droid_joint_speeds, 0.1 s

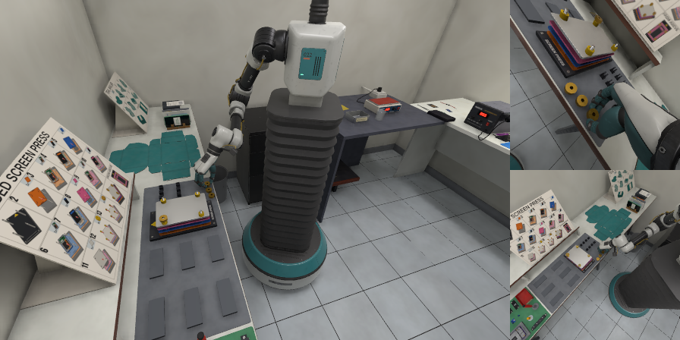R joints -34 25 114 -11 -56 60, 264 -387 18, 0 0 -100, 80 -61 0, 18, tips 16 31 123, 24 64 124, 6 65 125, -10 40 62, -21 40 56. Torso joints 445. Base. Camera 1037 -66 702, -79 -11 -60, -16 99 3

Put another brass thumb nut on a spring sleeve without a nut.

[-0.16, 0.36, 0.44, 0.18, -0.34, 0.21, 0.97, 0.000, 0.000, 0.000, 0.000, 0.000, 0.000, 0.000, 0.000, 0.000, 0.000, 0.000, -0.016, 0.000, 0.000, 0.000, 0.000, 0.000, 0.000, 0.00]
